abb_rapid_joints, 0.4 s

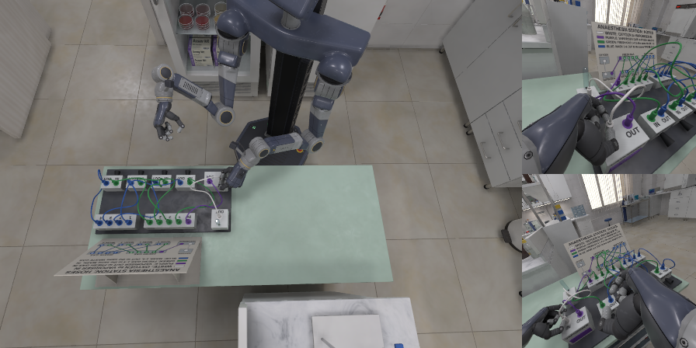R joints -8 45 49 111 23 -115 10, 504 -232 1001, 20 74 -65, 96 -26 0, 14, tips 17 27 106, 17 67 108, 7 44 75, -10 40 66, -21 39 59. L joints 11 21 -44 98 1 -60 73, 541 -32 841, 24 -64 -73, -94 -33 -2, 3, tips 19 -34 106, 19 -58 107, 7 -45 63, -10 -43 56, -22 -42 51. Torso joints 510. Base. Camera 831 268 1963, -33 -13 -93, -46 89 4
T_ROB_R: MoveAbsJ [-8.5,44.8,48.6,110.6,23.4,-115.0,9.9], vmax, fine, tool0;
T_ROB_R: g_MoveTo 13.8;
T_ROB_R: Set_thumb [17.3,26.8,106.2];
T_ROB_R: Set_index [17.4,67.4,107.6];
T_ROB_R: Set_middle [6.6,43.8,74.5];
T_ROB_R: Set_ring [-9.5,39.7,66.1];
T_ROB_R: Set_little [-21.1,38.8,59.4];
T_ROB_L: MoveAbsJ [10.6,20.9,-43.9,98.5,0.8,-59.7,72.7], vmax, fine, tool0;
T_ROB_L: g_MoveTo 2.9;
T_ROB_L: Set_thumb [18.9,-33.5,106.1];
T_ROB_L: Set_index [19.3,-58.1,107.4];
T_ROB_L: Set_middle [6.7,-44.6,62.8];
T_ROB_L: Set_ring [-9.9,-42.7,55.6];
T_ROB_L: Set_little [-22.1,-42.1,51.0];
Set_torso [510.4];
Set_base [0.0,0.0,0.0];

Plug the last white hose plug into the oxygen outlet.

T_ROB_R: g_MoveTo 13.9;
T_ROB_R: Set_index [17.2,67.5,107.7];
T_ROB_R: Set_ring [-9.6,39.8,65.9];
T_ROB_R: Set_little [-20.6,38.7,58.9];
T_ROB_L: MoveAbsJ [12.3,20.9,-46.4,98.4,0.7,-59.2,73.7], vmax, fine, tool0;
T_ROB_L: g_MoveTo 0.0;
T_ROB_L: Set_thumb [19.7,-51.1,97.1];
T_ROB_L: Set_index [22.2,-41.7,97.4];
T_ROB_L: Set_middle [6.7,-44.1,63.5];
T_ROB_L: Set_ring [-9.9,-42.7,56.7];
T_ROB_L: Set_little [-21.5,-41.7,51.1];
Set_base [-0.1,0.1,0.0];
